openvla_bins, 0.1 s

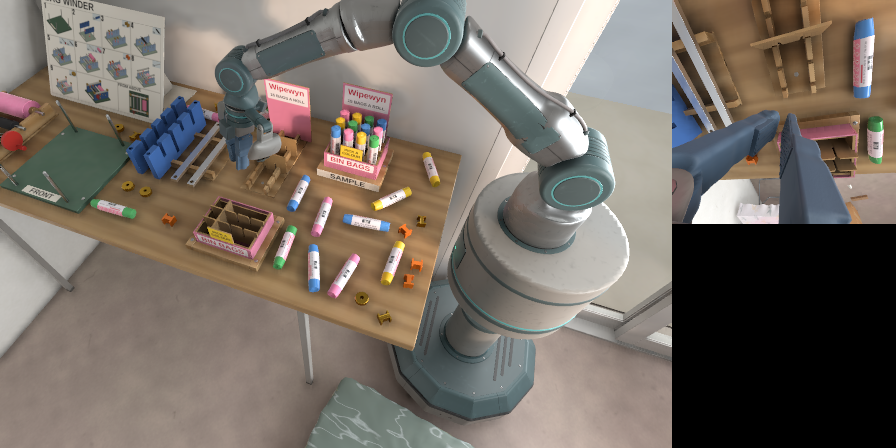R -232 -151 990, -17 61 77, 65 66 -38, 8. Base. Camera 827, 2 -59 -80

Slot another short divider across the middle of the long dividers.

129 123 134 126 140 147 25 128 128 128
